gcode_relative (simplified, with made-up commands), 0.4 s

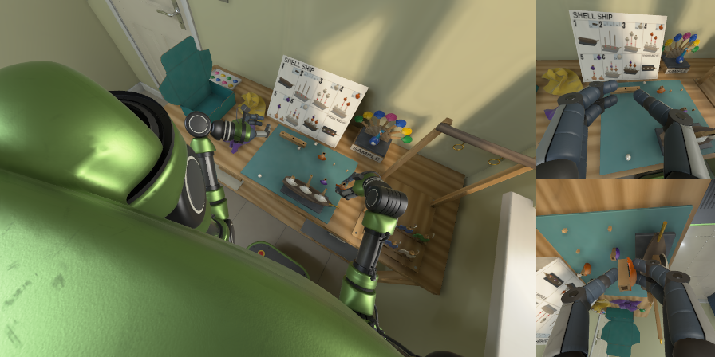R 494 -42 925, 11 40 -91, -99 0 -13, 16, tips 0 -16 145, 12 17 147, -12 17 147. L 481 315 1065, 88 -15 -46, -17 -99 0, 21, tips 0 20 145, 12 -19 147, -12 -18 147. Base. Camera 84 35 1605, 37 24 -90, 55 -84 0

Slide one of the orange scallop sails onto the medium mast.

T1 G91 G1 X-47.4 Y24.5 Z49.1 A4.6 B-4.7 C-0.3 S0.9
T2 G91 G1 X-0.2 Y-0.3 Z0.2
